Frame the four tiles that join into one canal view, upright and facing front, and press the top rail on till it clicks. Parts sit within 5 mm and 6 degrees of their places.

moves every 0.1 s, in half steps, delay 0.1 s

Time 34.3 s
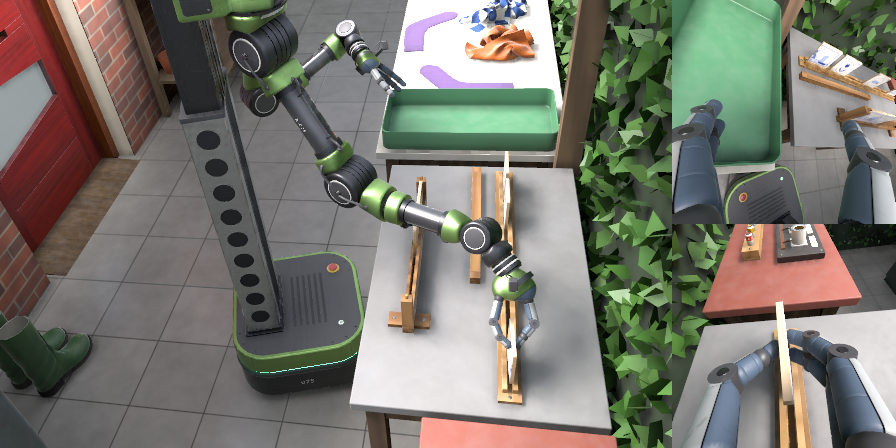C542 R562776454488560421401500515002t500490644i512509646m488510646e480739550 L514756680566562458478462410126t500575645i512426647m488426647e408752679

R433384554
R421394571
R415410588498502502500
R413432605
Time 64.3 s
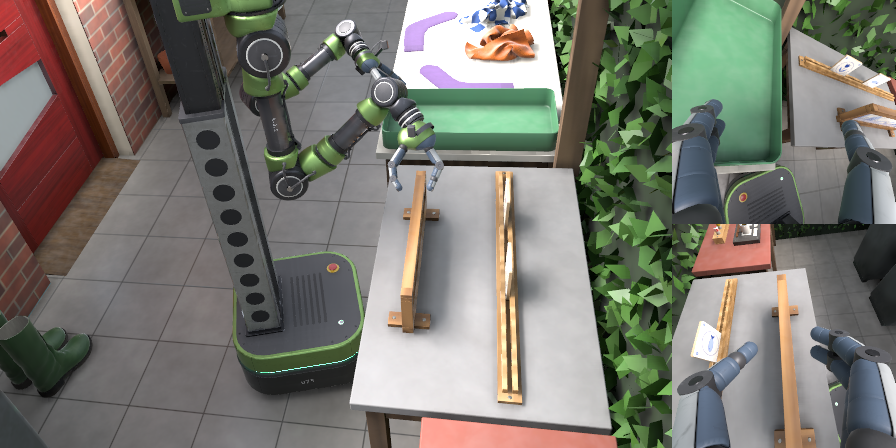C542 R519742546488567427401500516058t500462645i512537647m488537647e438754579 L514756680566562457478462410126t500575645i512426647m488426647e408752679

done
